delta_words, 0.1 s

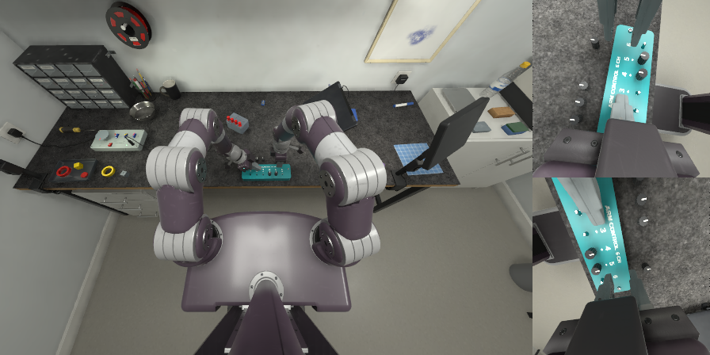R 65 770 462, 0 100 2, 0 -2 100, 30. L -43 803 444, 59 81 1, 1 1 -100, 0. Base. Head 0 64. Camera 852, 0 90 44, 100 0 0

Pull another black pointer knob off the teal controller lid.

R left 14 down 3 near 41 tipnear 1 L left 1 down 10 near 1 tipleft 1 B500500500
